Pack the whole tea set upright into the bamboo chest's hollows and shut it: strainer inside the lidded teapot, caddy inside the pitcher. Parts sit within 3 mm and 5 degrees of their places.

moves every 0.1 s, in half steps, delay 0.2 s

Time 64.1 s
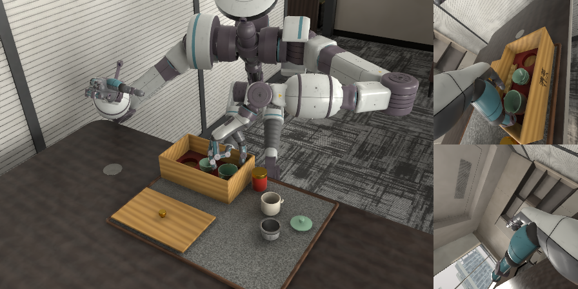C534 R418652557571486431433460438119t521486652i530630654m506630655e379742697 L500714554505597475597501523049t521490653i522394655m509446592e636665573

L568478424500478500500e541490528
L572496419500478500500
L571510421500478500500
L571522423501478498500
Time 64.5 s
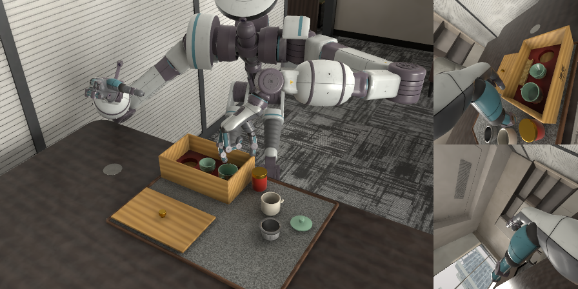C534 R419652557571486431433460438119t521486652i530630654m506630655e379742697 L512705541509597476593501537049t521490653i522394655m509446592e645662578

L567530426499478497500
L560536432498480499500e527510520
L544538451500484500500
L527530470498490499500
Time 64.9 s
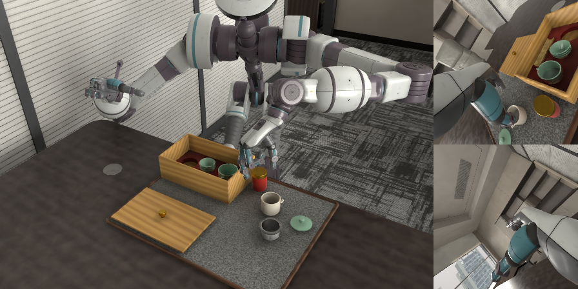C534 R418652557571486431433460438119t521486652i530630654m506630655e379742697 L527710525513597478586500551049t521490653i522394655m509446592e652666583

L509520489498494499500
hold
L499500502
hold
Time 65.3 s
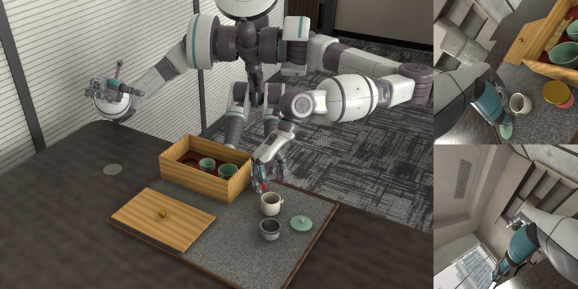C534 R419652557571486431433460438119t521486652i530630654m506630655e379742697 L532715519514597479582500557049t521490653i522394655m509446592e653667584

L500502500t500499500
L498520499i500501500
L497538501
L499550502
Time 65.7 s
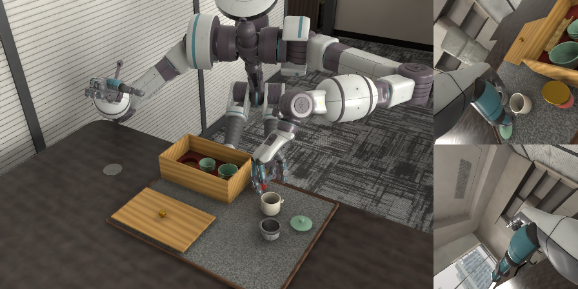C534 R418652557571486431433460438119t521486652i530630654m506630655e379742697 L532716519515597479582500557049t521490653i522395655m509446592e653668584

L500550500
L500542500
L500530500e498504499
L500514500e500498500
